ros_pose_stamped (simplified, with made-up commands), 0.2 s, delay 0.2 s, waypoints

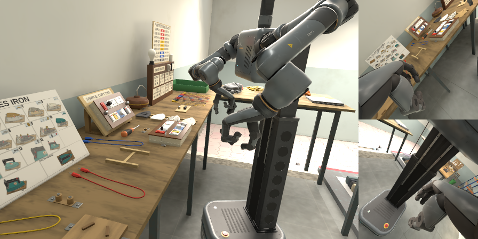R 228 71 159, 0 0 -100, -100 -9 0, 46, tips 17 15 124, 26 78 125, 6 78 125, -13 41 67. L 348 608 201, 0 -1 -100, -77 64 -1, 11, tips 17 -27 108, 26 -66 109, 6 -44 75, -13 -40 67. Base. Camera 581 1189 463, -11 -95 -30, -99 10 6
right_pose: {position: {x: 0.2278, y: 0.0710, z: 0.1588}, orientation: {x: 0.737, y: -0.676, z: 0.000, w: 0.000}}
right_gripper: {position: 0.0462}
right_thumb: {thumb_x: 0.0170, thumb_y: 0.0152, thumb_z: 0.1236}
right_index: {index_x: 0.0264, index_y: 0.0779, index_z: 0.1248}
right_middle: {middle_x: 0.0056, middle_y: 0.0779, middle_z: 0.1249}
right_ring: {ring_x: -0.0131, ring_y: 0.0407, ring_z: 0.0668}
left_pose: {position: {x: 0.3479, y: 0.6076, z: 0.2013}, orientation: {x: 0.423, y: -0.906, z: 0.003, w: 0.000}}
left_gripper: {position: 0.0108}
left_thumb: {thumb_x: 0.0173, thumb_y: -0.0274, thumb_z: 0.1075}
left_index: {index_x: 0.0257, index_y: -0.0655, index_z: 0.1087}
left_middle: {middle_x: 0.0056, middle_y: -0.0439, middle_z: 0.0747}
left_ring: {ring_x: -0.0131, ring_y: -0.0402, ring_z: 0.0666}
base: {forward: 0.0000, left: 0.0000, turn_left: 0.000}

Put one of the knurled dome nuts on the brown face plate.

right_pose: {position: {x: 0.3442, y: -0.0443, z: 0.1542}, orientation: {x: 0.707, y: -0.707, z: -0.002, w: -0.001}}
right_gripper: {position: 0.0451}
right_thumb: {thumb_x: 0.0164, thumb_y: 0.0153, thumb_z: 0.1240}
right_index: {index_x: 0.0260, index_y: 0.0780, index_z: 0.1247}
right_middle: {middle_x: 0.0056, middle_y: 0.0780, middle_z: 0.1249}
right_ring: {ring_x: -0.0134, ring_y: 0.0410, ring_z: 0.0652}
left_pose: {position: {x: 0.3478, y: 0.6080, z: 0.2014}, orientation: {x: 0.423, y: -0.906, z: 0.003, w: 0.000}}
left_thumb: {thumb_x: 0.0172, thumb_y: -0.0274, thumb_z: 0.1075}
left_index: {index_x: 0.0254, index_y: -0.0658, index_z: 0.1096}
left_middle: {middle_x: 0.0056, middle_y: -0.0439, middle_z: 0.0748}
left_ring: {ring_x: -0.0131, ring_y: -0.0402, ring_z: 0.0667}
base: {forward: -0.0008, left: 0.0000, turn_left: 0.000}
